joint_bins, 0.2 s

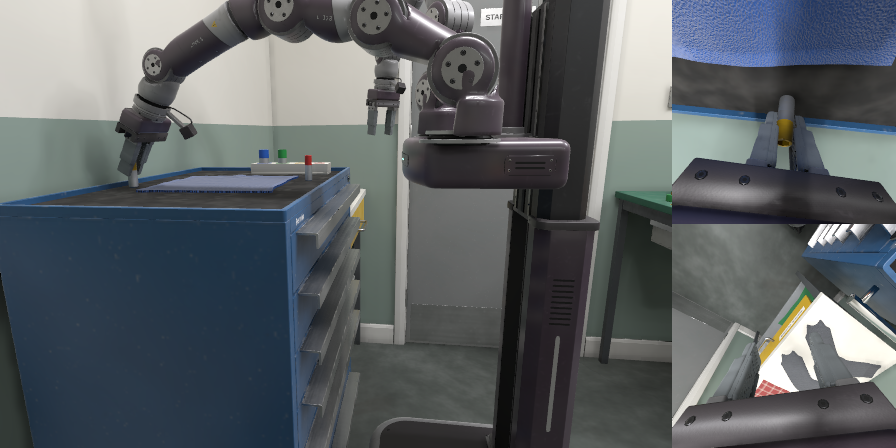R joints 58 -6 18 124 3 36 -15, 223 -431 1070, 10 -9 -99, 71 70 0, 60. L joints -7 58 9 47 0 37 0, 720 104 1002, 48 -6 -87, 13 99 0, 18. Torso joints 737. Base. Camera 154 925 1071, 15 -97 -21, -99 -15 -1

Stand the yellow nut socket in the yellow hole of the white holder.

128 128 128 128 128 128 127 163 128 121 124 129 130 139 119 1 128 128 128 128
